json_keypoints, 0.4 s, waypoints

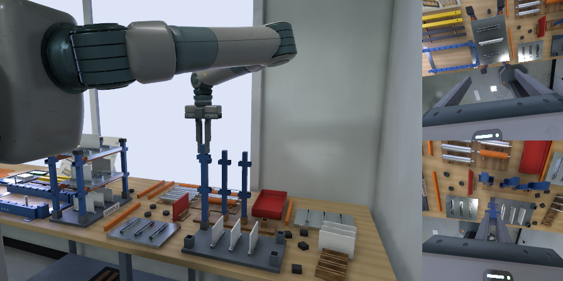R 586 -228 1131, 0 0 -100, -1 -100 0, 17. L 497 343 1310, 0 0 -100, 0 -100 0, 128. Base. Camera -381 -622 1342, 92 35 -17, 35 -94 0
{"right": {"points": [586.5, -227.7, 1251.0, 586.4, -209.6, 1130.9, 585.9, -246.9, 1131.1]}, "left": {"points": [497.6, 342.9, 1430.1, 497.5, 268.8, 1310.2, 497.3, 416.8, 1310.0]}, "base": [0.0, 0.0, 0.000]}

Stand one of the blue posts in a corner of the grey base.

{"right": {"points": [586.1, -228.2, 1239.4, 586.0, -218.5, 1119.4, 585.7, -238.9, 1119.5]}, "left": {"points": [497.6, 342.8, 1430.1, 497.4, 268.7, 1310.2, 497.3, 416.7, 1310.1]}, "base": [-0.2, -0.1, 0.000]}
